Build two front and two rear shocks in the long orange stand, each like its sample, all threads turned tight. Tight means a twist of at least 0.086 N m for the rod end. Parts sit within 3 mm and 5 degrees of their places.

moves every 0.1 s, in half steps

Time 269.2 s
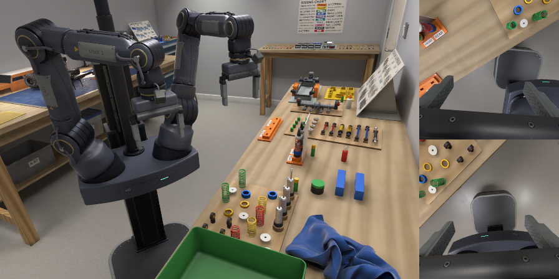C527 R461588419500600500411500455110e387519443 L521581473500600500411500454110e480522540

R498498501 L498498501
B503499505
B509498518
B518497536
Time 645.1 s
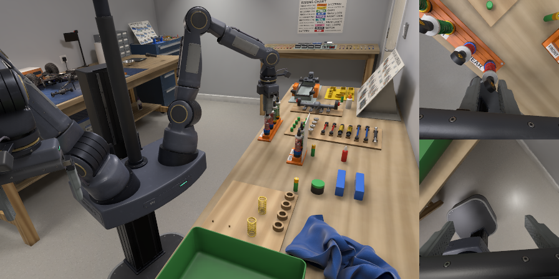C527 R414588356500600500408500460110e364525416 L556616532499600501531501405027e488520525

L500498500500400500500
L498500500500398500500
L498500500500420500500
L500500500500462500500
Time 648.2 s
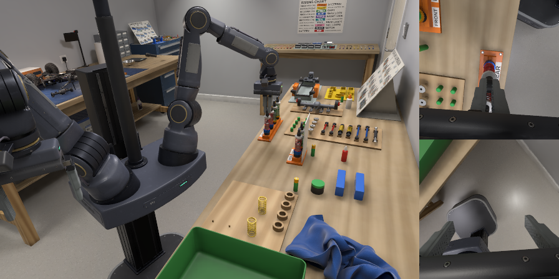C527 R414588356500600500408500460110e364525416 L556616532501600500413501549007e487520526

L500500502500536500500
hold
hold
L498500502500500500520
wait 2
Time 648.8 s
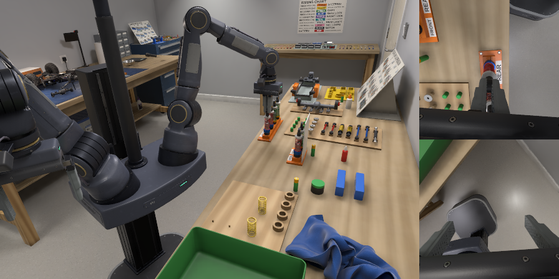C527 R414588356500600500408500460110e364525416 L556616532500600499417501556007e487520526

hold
L500500500
hold
L500498500500494500500
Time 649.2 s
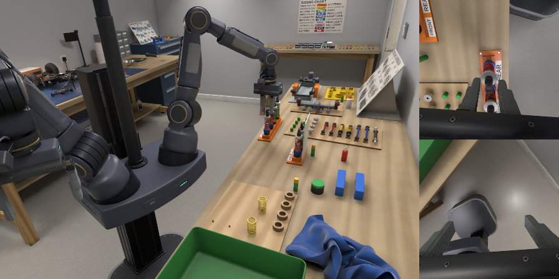C527 R414588356500600500408500460110e364525416 L556616532500600500417500556027e487520526

L498498500500456500500
L498500500502418500500
L500500500502400500500
L500500500500398500500
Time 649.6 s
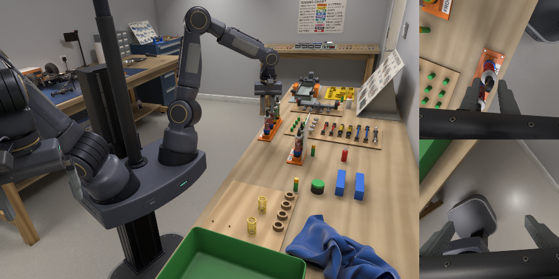C527 R414588356500600500408500460110e364525416 L556616532500600501400500508027e487520526

L498498502500396500500
L498498502500396500500
L500498500500396498500
L500500500500398498500
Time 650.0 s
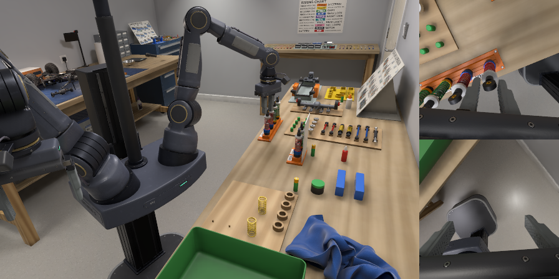C527 R414588356500600500408500460110e364525416 L556616532500600501424501435027e487520526

L498500502500396500500
L498500502500396500500
L498498500500396500500
L498498500500398500500
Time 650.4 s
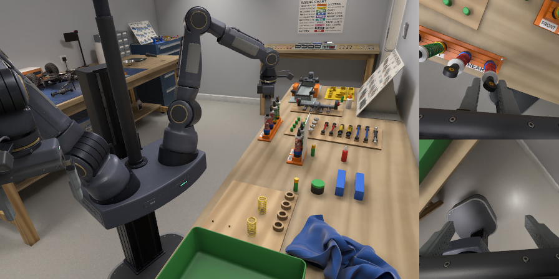C527 R414588356500600500408500460110e364525416 L556616532500600501493501400027e487520525

L500500500500398500500
L500500500500398500500
L498500500500398498500
L498498500500406498500
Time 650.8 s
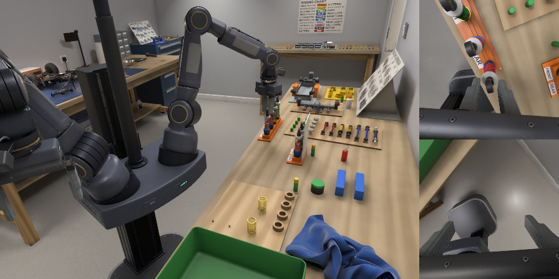C527 R414588356500600500408500460110e364525416 L556616532500600501564501423027e488520525

L498498500500438500500
L500500502500480500500
L500500502
L498500500500500500473
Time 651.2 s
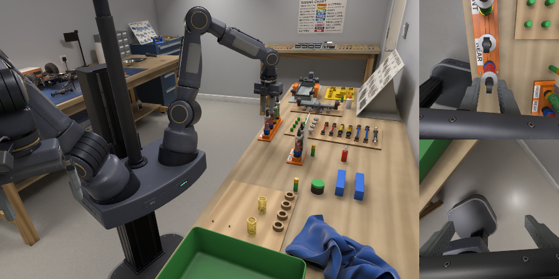C527 R414588356500600500408500460110e364525416 L556616532499600501583501444027e488520525

L498498500
hold
hold
hold
hold
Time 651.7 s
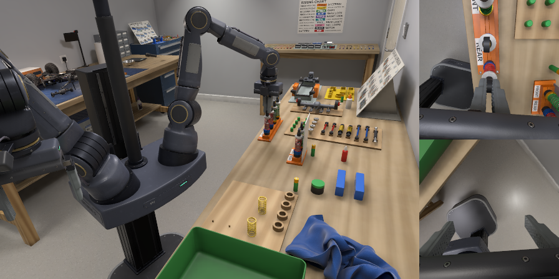C527 R414588356500600500408500460110e364525416 L556616532499600501583501444007e488520525

L500500500500508500500
L498500500500544500500
L498500502500582500500
L498500502500598500500
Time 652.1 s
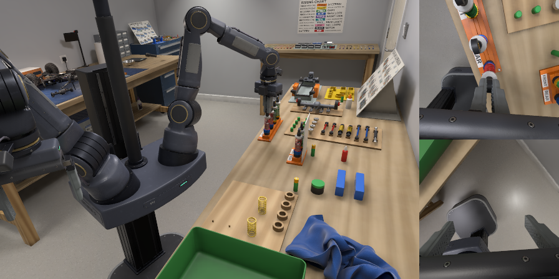C527 R414588356500600500408500460110e364524416 L556616532500600501560501420007e487520525

L498500500500600502500
L498500500500602502500
L498500502500606502500
L498500502500606500500
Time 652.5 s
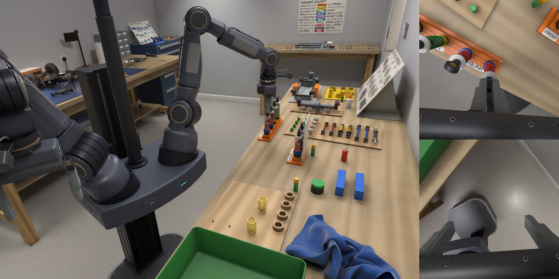C527 R414588356500600500408500460110e364525416 L556616532500600501487501401007e487520526

L498500500500604500500
L498500500502602502500
L498500502502602502500
L498500502500604502500
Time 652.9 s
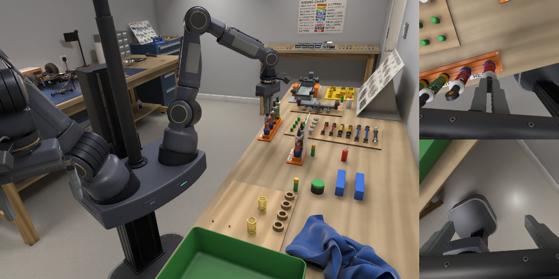C527 R414588356500600500408500460110e364525416 L556616532501600500420501440007e487520526

L498500502500604500500
L498500502502604500500
L498500502502604500500
L500500502502604500500
